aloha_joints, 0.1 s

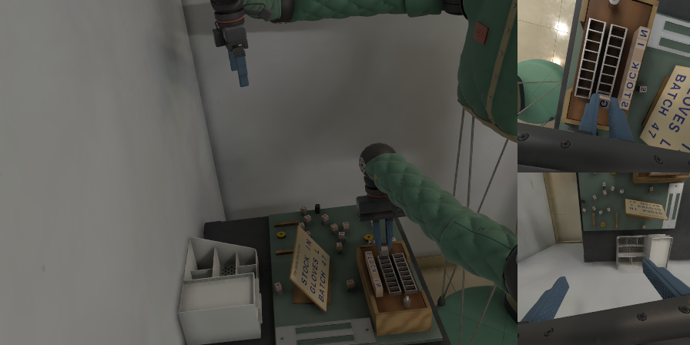R joints 85 38 -67 106 -89 110 -113, 745 -129 528, 0 0 -100, 0 100 0, 110. L joints 61 44 -94 130 55 -98 -13, 496 144 132, 4 21 -98, 98 -20 0, 15. Torso joints 787. Camera 903 1076 961, -12 -85 -51, -97 21 -13
[1.065, 0.773, -1.638, 2.277, 0.962, -1.704, -0.234, 0.14, 1.478, 0.664, -1.174, 1.847, -1.556, 1.916, -1.972, 1.00, 0.787]

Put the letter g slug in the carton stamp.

[1.061, 0.772, -1.641, 2.273, 0.956, -1.701, -0.237, 0.09, 1.478, 0.664, -1.174, 1.848, -1.556, 1.916, -1.971, 1.00, 0.787]
